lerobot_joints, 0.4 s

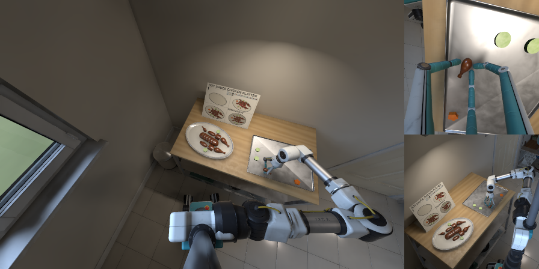R joints 56 100 -75 110 -92 68 -130, 323 -496 19, 0 0 -100, 77 -63 0, 26, tips 0 -37 200, 10 5 200, -9 5 199. Torso joints 379. Base. Camera 60 -15 1036, 49 -1 -87, -4 -100 -1
{"j1.pos": 55.6, "j2.pos": 99.8, "j3.pos": -75.5, "j4.pos": 109.5, "j5.pos": -91.6, "j6.pos": 68.4, "j7.pos": -129.8, "grip.pos": 15, "thumb_x.pos": 0.0, "thumb_y.pos": -37.2, "thumb_z.pos": 199.5, "index_x.pos": 9.5, "index_y.pos": 5.3, "index_z.pos": 199.6, "middle_x.pos": -8.8, "middle_y.pos": 5.0, "middle_z.pos": 199.2, "t1.pos": 378.7, "forward.pos": 0.0, "left.pos": 0.0, "turn_left.pos": 0.0}

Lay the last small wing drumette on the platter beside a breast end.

{"j1.pos": 55.6, "j2.pos": 99.8, "j3.pos": -75.5, "j4.pos": 109.5, "j5.pos": -91.6, "j6.pos": 68.4, "j7.pos": -129.8, "grip.pos": 12, "thumb_x.pos": 0.0, "thumb_y.pos": -29.8, "thumb_z.pos": 199.6, "index_x.pos": 9.6, "index_y.pos": 5.3, "index_z.pos": 199.4, "middle_x.pos": -9.0, "middle_y.pos": 5.0, "middle_z.pos": 199.1, "t1.pos": 378.7, "forward.pos": 0.0, "left.pos": -0.1, "turn_left.pos": 0.0}
